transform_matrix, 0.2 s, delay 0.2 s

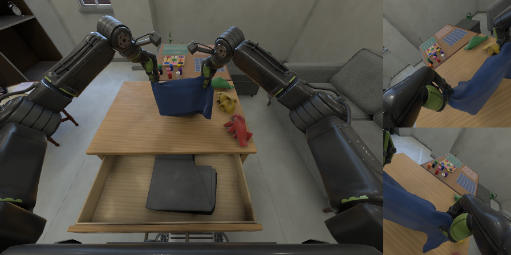R 643 -52 989, -2 13 -99, 99 13 0, 3, tips 16 28 124, 21 47 125, 3 45 124, -12 46 122, -28 87 110. L 632 151 1015, -2 -13 -99, -99 14 0, 0, tips 10 -42 121, 22 -49 125, 4 -61 123, -12 -56 120, -28 -86 110. Base. Head 0 50. Camera 102 1 1335, 64 0 -77, 0 -100 0
right matrix: -0.134 0.991 -0.017 0.643 0.982 0.135 0.135 -0.052 0.136 0.002 -0.991 0.989; gripper: 0.003; thumb: 0.016 0.028 0.124; index: 0.021 0.047 0.125; middle: 0.003 0.045 0.124; ring: -0.012 0.046 0.122; little: -0.028 0.087 0.110
left matrix: -0.140 -0.990 -0.021 0.632 -0.982 0.141 -0.129 0.151 0.131 0.003 -0.991 1.015; gripper: 0.000; thumb: 0.010 -0.042 0.121; index: 0.022 -0.049 0.125; middle: 0.004 -0.061 0.123; ring: -0.012 -0.056 0.120; little: -0.028 -0.086 0.110
base: 0.000 0.000 0.000
head: 0.000 0.871

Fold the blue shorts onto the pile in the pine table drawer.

right matrix: -0.140 0.990 0.000 0.625 0.988 0.140 0.061 -0.050 0.061 0.009 -0.998 0.976; gripper: 0.000; thumb: 0.020 0.063 0.109; index: 0.018 0.027 0.114; middle: 0.005 0.038 0.120; ring: -0.012 0.047 0.122; little: -0.028 0.088 0.110
left matrix: -0.139 -0.990 -0.021 0.614 -0.982 0.141 -0.128 0.152 0.130 0.003 -0.992 1.002; thumb: 0.020 -0.064 0.109; index: 0.018 -0.028 0.115; middle: 0.004 -0.059 0.122; little: -0.027 -0.086 0.110
